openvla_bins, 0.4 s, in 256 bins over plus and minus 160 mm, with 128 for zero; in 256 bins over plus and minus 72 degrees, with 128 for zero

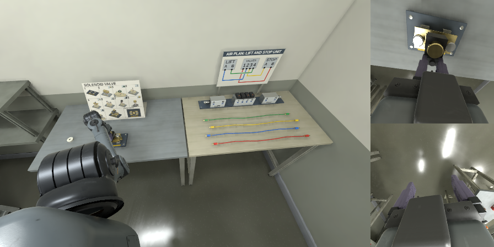R 341 727 237, 0 62 78, 41 72 -57, 94. L -514 99 946, 0 62 78, 100 -7 5, 25. Base. Head 66 52. Camera 898, 0 -62 -78

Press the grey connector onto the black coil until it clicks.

128 128 128 128 128 128 255 128 128 128 128 128 128 40 128 128 128 128 128
